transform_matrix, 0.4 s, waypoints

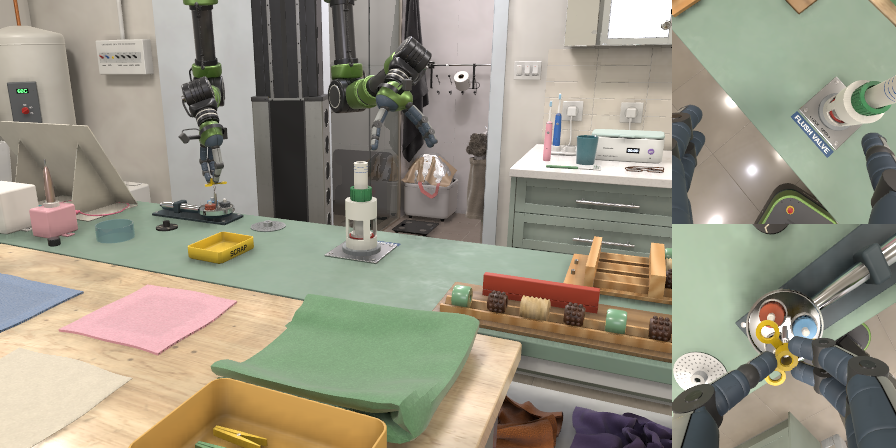R 383 -95 122, 0 -1 -100, -73 -68 0, 9, tips 0 -14 144, 12 12 146, -12 13 146. L 486 433 239, 44 23 -87, 47 -88 0, 126, tips 0 75 145, 12 -74 147, -12 -74 147. Base. Camera 1931 543 465, -94 -18 -28, -18 98 -2
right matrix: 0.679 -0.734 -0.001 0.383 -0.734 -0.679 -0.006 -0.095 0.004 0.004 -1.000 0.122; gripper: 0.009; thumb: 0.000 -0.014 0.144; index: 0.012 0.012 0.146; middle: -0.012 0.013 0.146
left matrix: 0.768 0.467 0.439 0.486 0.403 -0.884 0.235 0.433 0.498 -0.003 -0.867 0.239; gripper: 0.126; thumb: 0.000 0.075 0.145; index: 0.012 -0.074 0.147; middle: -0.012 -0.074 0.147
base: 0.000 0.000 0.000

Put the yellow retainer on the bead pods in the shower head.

right matrix: 0.673 -0.739 -0.012 0.384 -0.739 -0.673 -0.030 -0.094 0.014 0.029 -0.999 0.114; gripper: 0.000; thumb: 0.000 -0.008 0.141; index: 0.012 0.007 0.144; middle: -0.012 0.007 0.144
left matrix: 0.768 0.467 0.439 0.487 0.403 -0.884 0.235 0.433 0.498 -0.003 -0.867 0.239
